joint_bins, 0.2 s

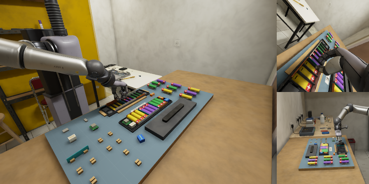R joints 107 46 60 104 -55 -35 -40, 477 -28 60, 1 7 -100, 22 97 7, 14, tips 13 26 104, 20 53 105, 6 53 106, -8 34 55. Torso joints 749. Base. Camera 848 -435 350, -49 75 -44, 85 53 -4

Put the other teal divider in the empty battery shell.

148 146 110 139 107 138 168 45 128 128 128 128 128 128 128 128 128 128 128 128 127 128 128 128
